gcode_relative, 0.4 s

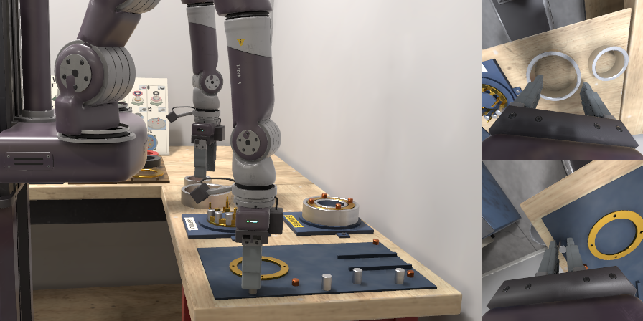R 306 -345 29, 1 0 -100, 26 97 0, 19. L 309 236 80, 0 0 -100, 41 91 0, 73. Base. Camera 108 -1194 390, 20 96 -19, 98 -19 4

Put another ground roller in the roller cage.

T1 G91 G1 X-0.1 Y0.1 Z8.0 A0.0 B0.0 C0.0 S9.7
